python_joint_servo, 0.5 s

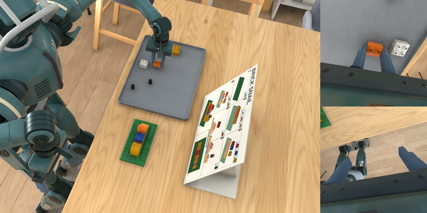R joints 2 124 25 107 -48 102 -151, 325 -354 326, 0 0 -100, 0 -100 0, 110. L joints 108 72 -118 106 -88 78 125, 420 378 34, 0 0 -100, -100 -4 0, 31. Torso joints 431. Base. Camera 645 -718 1241, -10 58 -81, 96 28 8
right.servo_j([0.032, 2.172, 0.442, 1.860, -0.843, 1.777, -2.644])
right.gripper.move(0.110)
left.servo_j([1.878, 1.252, -2.051, 1.844, -1.528, 1.368, 2.173])
left.gripper.move(0.031)
torso.move(0.431)
base.move(0.000, 0.000, 0.000)

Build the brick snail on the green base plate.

right.servo_j([0.032, 2.169, 0.440, 1.864, -0.846, 1.774, -2.643])
left.servo_j([1.994, 1.161, -1.967, 1.880, -1.410, 1.514, 1.788])
left.gripper.move(0.000)
torso.move(0.433)
